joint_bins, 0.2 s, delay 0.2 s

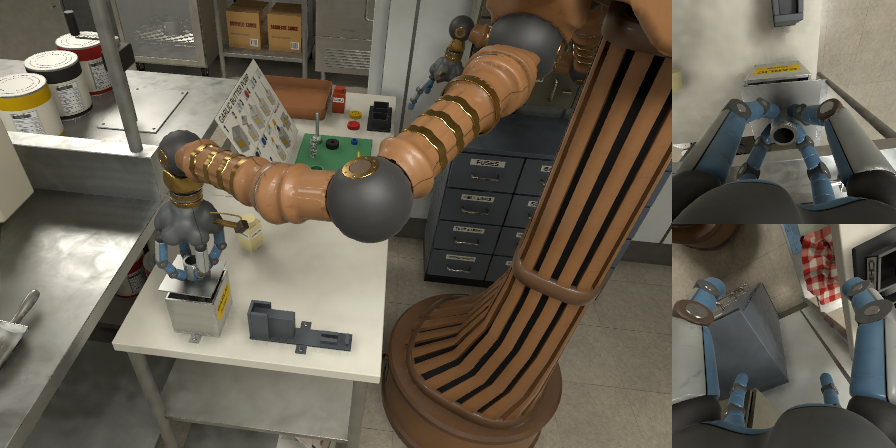R joints -73 -48 77 122 47 -96 58, 459 -487 99, 10 0 -100, 73 -68 7, 195, tips 0 -110 179, 109 0 179, 0 109 179, -109 0 179. L joints 89 82 -105 99 74 -76 -11, 541 659 163, 3 8 -100, -91 41 1, 27, tips 0 20 178, 22 0 178, 0 -26 179, -25 0 179. Torso joints 448. Base. Camera -80 1126 926, 39 -65 -65, -84 -54 4

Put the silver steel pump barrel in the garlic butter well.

128 128 128 128 128 128 128 255 128 128 128 128 128 128 128 128 128 128 128 128 128 127 126 127 127 130 128 16 128 128 128 128 128 128 128 128 128 128 128 128 128 128 128 128
